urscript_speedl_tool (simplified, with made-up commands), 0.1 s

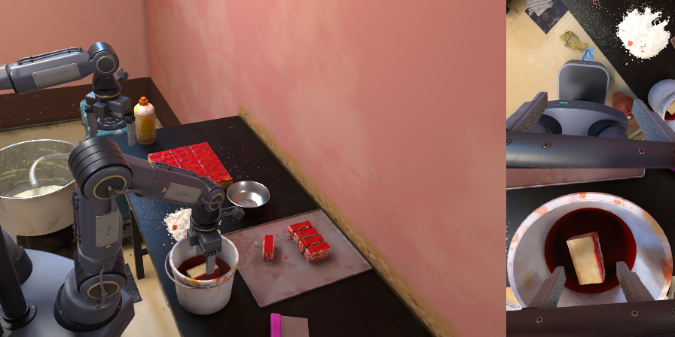R -67 902 856, -1 100 0, 43 1 -90, 66. L -343 676 1087, 0 100 0, 94 0 -34, 110. Camera 1039, 4 57 82, 100 -7 0

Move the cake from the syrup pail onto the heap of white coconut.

right: speedl(in_tool([0.000, 0.000, 0.000, 0.00, 0.00, 0.00]), a=5)
right: rq_move(101)
left: speedl(in_tool([0.000, 0.000, 0.000, 0.00, 0.00, 0.00]), a=5)
left: rq_move(0)
